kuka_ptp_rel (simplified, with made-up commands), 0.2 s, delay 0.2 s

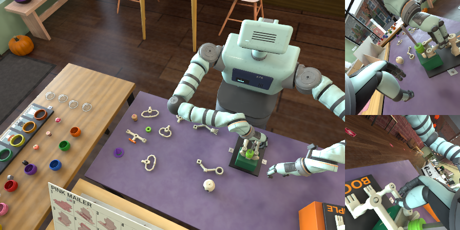R joints 90 31 -60 105 106 -70 7, 420 120 105, 1 12 -99, -18 98 11, 7, tips 14 32 104, 18 53 107, 3 50 107. L joints 78 78 -48 102 133 -78 -8, 547 220 152, 0 0 -100, -34 94 0, 38, tips 12 -14 104, 18 -65 106, 4 -64 106. Torso joints 127. Base. Camera 1005 32 1098, -49 -28 -82, -41 91 -7

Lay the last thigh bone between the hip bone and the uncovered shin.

R: GRIP(0.0)
R: SET_thumb({thumb_x 0.1, thumb_y -3.0, thumb_z 1.4})
R: SET_index({index_x 0.3, index_y 1.4, index_z 0.4})
R: SET_middle({middle_x -0.5, middle_y 1.6, middle_z 0.6})
L: GRIP(40.5)
L: SET_thumb({thumb_x -0.1, thumb_y 1.5, thumb_z 0.0})
L: SET_index({index_x 0.0, index_y -1.8, index_z 0.0})
L: SET_middle({middle_x 0.0, middle_y -1.7, middle_z 0.0})
